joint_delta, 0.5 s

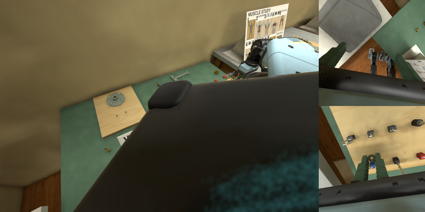R joints 129 133 -106 73 -94 79 -25, -4 -788 62, 0 0 -100, 56 83 0, 16. L joints 135 52 -53 140 122 -113 95, 303 222 381, 25 1 -97, 0 -100 -1, 110. Torso joints 374. Base. Head -62 52. Camera 161 -66 536, 29 -54 -79, -88 -47 0

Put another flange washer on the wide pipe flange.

R406512636640537583501497 L507498503495505497500500 T496 B500500500
